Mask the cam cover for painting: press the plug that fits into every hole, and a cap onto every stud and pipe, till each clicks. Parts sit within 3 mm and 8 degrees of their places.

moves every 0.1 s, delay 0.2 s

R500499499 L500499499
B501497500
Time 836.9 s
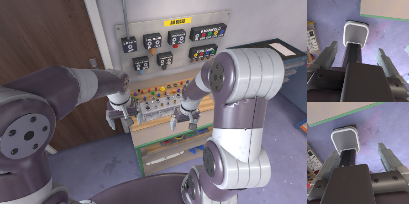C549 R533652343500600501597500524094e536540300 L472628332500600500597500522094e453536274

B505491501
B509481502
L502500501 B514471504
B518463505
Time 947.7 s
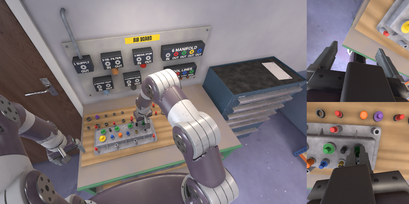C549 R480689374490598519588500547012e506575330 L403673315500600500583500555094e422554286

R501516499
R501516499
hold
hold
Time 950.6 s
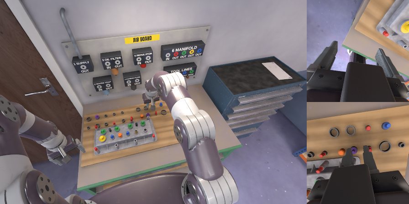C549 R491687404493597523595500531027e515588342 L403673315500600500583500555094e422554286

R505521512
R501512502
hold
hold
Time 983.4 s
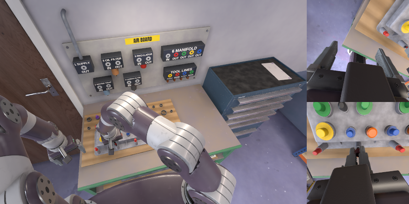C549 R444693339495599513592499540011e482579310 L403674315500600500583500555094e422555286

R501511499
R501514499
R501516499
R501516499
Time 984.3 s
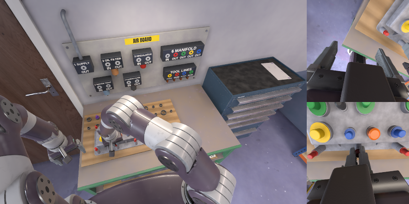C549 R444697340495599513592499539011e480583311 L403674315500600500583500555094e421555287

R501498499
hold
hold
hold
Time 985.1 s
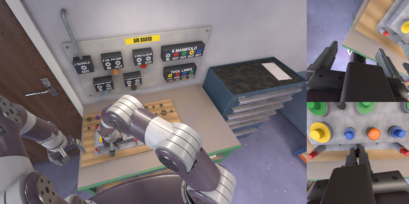C549 R444697339495599513592499540011e481582310 L403674315500600500583500555094e422555286

hold
R501498499
R501489500500499500500
R503478500500498500540
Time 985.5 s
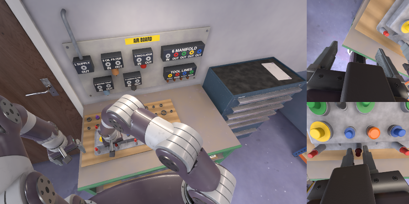C549 R444697339495599513592500540025e481582310 L403674315500600500583500555094e422555286

R513467503499498499540
R525462505498497499540
R538466508498498498533
R546475509498500498500
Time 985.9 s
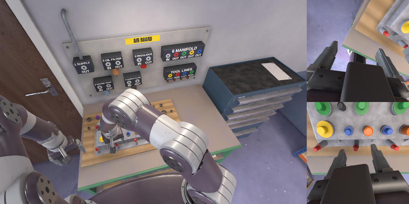C549 R448687340495599512591499542070e484576310 L403674315500600500583500555094e422555286

R551483511497502498500
R552487511497503498500
R554490511497504498500
R554492511498505498500
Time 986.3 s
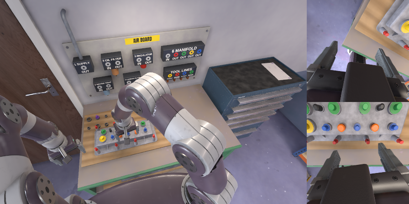C549 R463678344496599509591499542094e496564312 L403674315500600500583500555094e422555287

R554494512498506498500
R554496512498506499500
R554498511497507499500
R554499511497507499500
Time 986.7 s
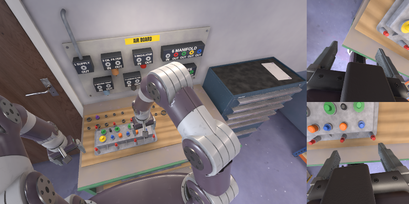C549 R487674350499600506594499535094e508558315 L403674315500600500583500555094e422555286

R552499511498507498500
R548500510498506498500
R537501507498504499500
R525501504
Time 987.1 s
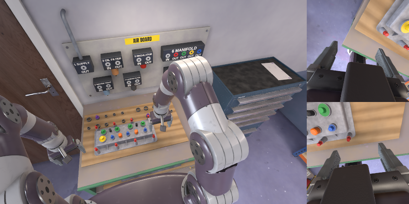C549 R508673355500600502596500526094e520557319 L403674315500600500583500555094e422555286

R513501502499501499500
hold
hold
hold
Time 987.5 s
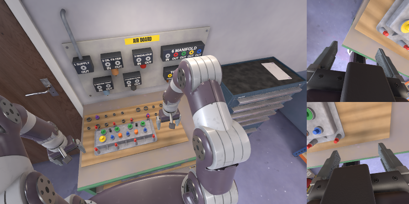C549 R517674357500600500597500524094e526557322 L403674315500600500583500555094e422555286

hold
hold
hold
hold
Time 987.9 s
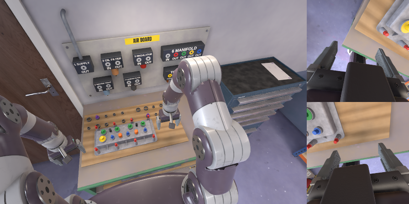C549 R517674357500600500597500524094e526557322 L403674315500600500583500555094e422555286

hold
hold
hold
hold
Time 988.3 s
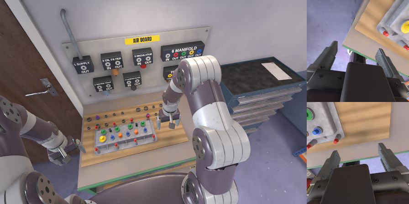C549 R517674357501600500597500524094e526557322 L403674315500600500583500555094e422555286

done
